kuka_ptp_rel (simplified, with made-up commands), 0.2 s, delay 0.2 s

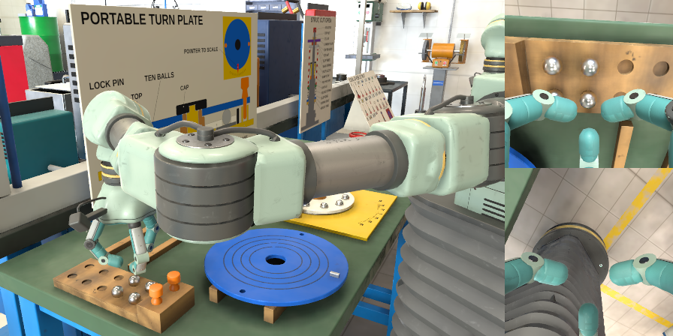R joints 118 68 -95 129 -111 123 -14, 342 -313 170, 0 0 -100, -83 -56 0, 40, tips 0 -28 133, 24 14 133, -24 13 133. L joints 81 92 -79 95 -126 112 29, 341 596 51, 0 0 -100, 46 89 0, 24, tips 0 20 132, 17 -10 132, -17 -10 132. Torso joints 292. Base. Camera -299 743 424, 82 -48 -31, -50 -87 1

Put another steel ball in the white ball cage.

R: GRIP(39.6)
L: PTP_REL {A1 -0.21, A2 -0.02, A3 -0.22, A4 -0.02, A5 0.28, A6 -0.61, A7 0.30}
L: GRIP(23.8)
